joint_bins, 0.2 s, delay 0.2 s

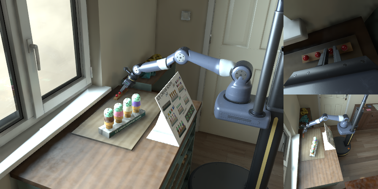R joints 2 88 22 2 35 -4, 857 -25 45, 57 0 -82, 0 -100 0, 18. Torso joints 575. Base. Camera 26 1608 900, 34 -83 -44, -92 -39 2

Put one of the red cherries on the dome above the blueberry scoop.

127 111 147 133 127 120 37 128 128 128 128
